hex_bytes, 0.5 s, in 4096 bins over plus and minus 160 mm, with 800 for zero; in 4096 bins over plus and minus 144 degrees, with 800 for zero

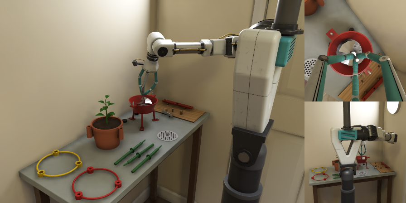R -35 493 1308, -20 96 21, 27 -15 95, 5, tips 0 -9 198, 8 4 199, -7 5 199. Base. Camera 1488, 1 38 92, 100 -2 0

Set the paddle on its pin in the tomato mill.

7D47EB87B80C7FC802FFF800800800800800800800800800800800800
